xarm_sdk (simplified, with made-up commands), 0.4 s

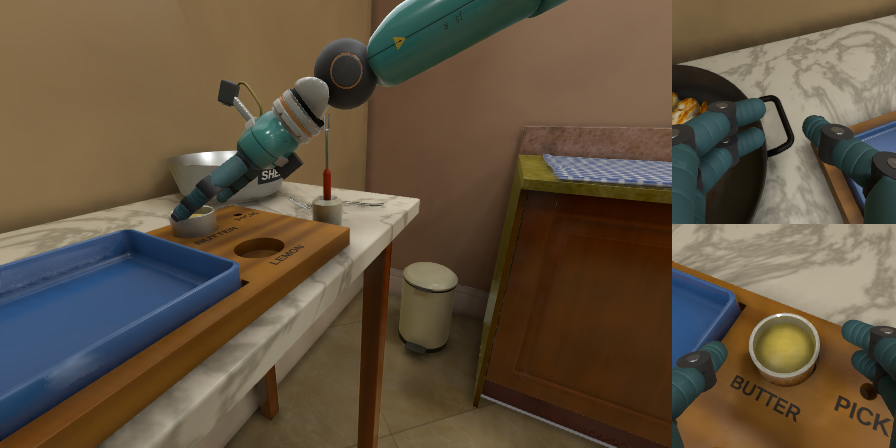R 556 -213 970, 57 54 -62, 69 -72 0, 83, tips 0 -49 146, 12 47 147, -12 56 146. L 481 213 1118, 76 -10 -64, -12 -99 1, 25, tips 0 22 146, 12 -21 147, -12 -21 147. Base. Head -46 20. Camera 173 -67 1071, 65 -67 -34, -72 -70 0
right.set_servo_cartesian([556.3, -213.2, 970.0, -179.7, -51.9, 43.4])
right.set_gripper_position(558)
right.move_thumb(0.0, -48.6, 145.7)
right.move_index(11.5, 47.0, 146.8)
right.move_middle(-11.5, 55.6, 146.1)
left.set_servo_cartesian([480.7, 213.5, 1118.4, 179.1, -49.9, -6.1])
left.set_gripper_position(171)
left.move_thumb(0.0, 21.6, 145.8)
left.move_index(11.5, -20.6, 146.6)
left.move_middle(-11.5, -21.2, 146.9)
base.move(0.0, 0.0, 0.0)
head.move(-45.9, 20.1)

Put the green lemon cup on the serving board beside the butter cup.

right.set_servo_cartesian([510.1, -153.0, 995.4, -179.9, -50.8, 48.2])
right.set_gripper_position(540)
right.move_thumb(0.0, -49.1, 145.6)
right.move_index(11.5, 47.6, 146.8)
right.move_middle(-11.5, 48.3, 147.1)
left.set_servo_cartesian([480.3, 213.7, 1118.1, 179.1, -49.9, -6.1])
left.set_gripper_position(172)
left.move_thumb(0.0, 21.6, 145.9)
left.move_index(11.5, -20.7, 146.7)
base.move(-0.1, 0.0, 0.0)
